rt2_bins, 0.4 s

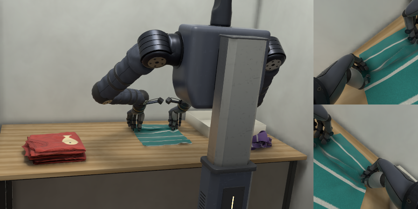R 619 -90 16, 2 4 -100, 100 8 2, 0, tips 16 40 125, 22 53 126, 3 51 125, -13 47 122, -27 49 109. L 618 96 15, 3 -5 -100, -100 4 -3, 19, tips 16 -36 120, 21 -66 124, 4 -74 125, -12 -72 122, -27 -75 109. Base. Camera -1134 630 610, 91 -32 -24, -32 -95 7

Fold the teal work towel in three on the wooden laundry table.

0 128 128 128 128 128 128 255 128 128 128 128 128 128 128 128 128 128 128 128 128 128 128 131 128 128 128 128 128 148 126 153 136 128 115 131 128 125 129 128 125 128 128 126 128 128 128 128
